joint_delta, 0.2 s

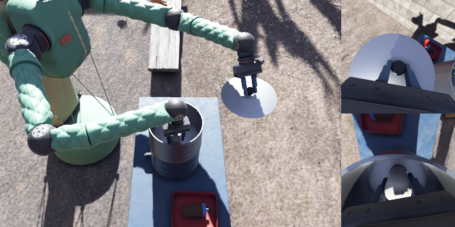R joints 92 48 -88 89 -89 93 93, 877 -322 942, 0 0 -100, -79 -62 0, 51. L joints 84 9 -54 51 -109 74 -13, 1112 -48 1073, 41 -47 -79, -75 -66 0, 33. Torso joints 563. Base. Camera 1163 -1043 2144, -24 56 -80, 92 39 0

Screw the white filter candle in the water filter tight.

R497499501501498499774489 L498501500502500499500488 T503 B500500500
